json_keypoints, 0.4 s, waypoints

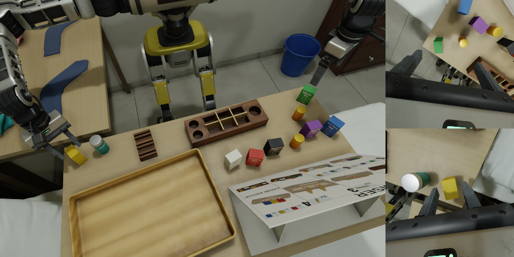R 423 -428 861, 21 15 -97, 58 -81 0, 48. L 410 393 976, 0 0 -100, 48 -88 0, 110. Base. Camera 805 -78 1471, -51 7 -86, 21 98 -5
{"right": {"points": [397.7, -446.4, 977.0, 402.5, -400.3, 861.1, 442.5, -455.7, 860.9]}, "left": {"points": [409.6, 392.7, 1095.7, 440.9, 336.1, 975.6, 379.1, 450.5, 975.9]}, "base": [0.0, 0.0, 0.000]}

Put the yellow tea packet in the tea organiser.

{"right": {"points": [397.4, -446.7, 955.8, 402.4, -400.5, 840.0, 442.4, -455.9, 839.8]}, "left": {"points": [409.5, 392.7, 1095.8, 440.8, 336.1, 975.6, 379.0, 450.5, 976.0]}, "base": [-0.1, 0.0, 0.000]}
